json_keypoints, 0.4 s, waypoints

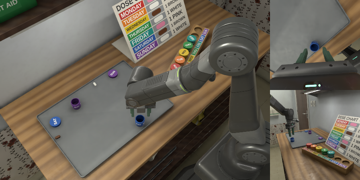R 446 161 923, 0 0 -100, -66 -75 0, 53. Base. Camera 45 540 1856, 44 -39 -81, -68 -74 -2
{"arm": {"points": [445.8, 160.7, 1043.4, 470.1, 187.9, 923.5, 422.1, 133.3, 923.4]}, "base": [0.0, 0.0, 0.000]}

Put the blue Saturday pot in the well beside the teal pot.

{"arm": {"points": [446.6, 162.4, 992.9, 470.8, 189.9, 873.0, 423.0, 135.2, 872.8]}, "base": [0.0, -0.1, 0.000]}
